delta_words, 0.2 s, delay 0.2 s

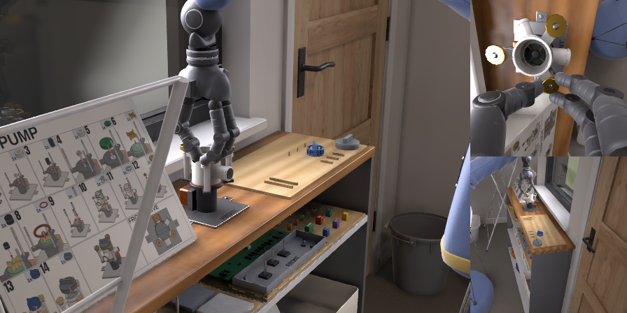R -60 423 1291, 0 100 0, 85 0 -52, 10, tips 0 -18 176, 15 18 177, -15 12 176. Camera 1427, 0 32 95, 100 0 0

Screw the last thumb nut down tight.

R right 2 tipaway 0 open 8t500495500i500505500m500504500
